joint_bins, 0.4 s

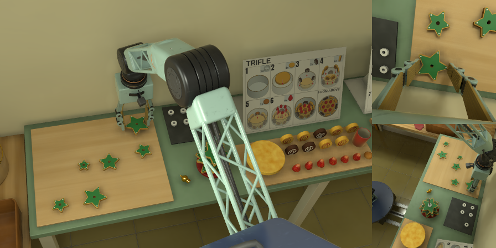R joints -13 54 79 0 47 11, 933 206 45, 0 0 -100, -4 100 0, 82. Torso joints 148. Base. Camera -92 374 1424, 57 -21 -80, -24 -97 8

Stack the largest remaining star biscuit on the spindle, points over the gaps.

136 103 154 128 128 100 114 128 128 128 128
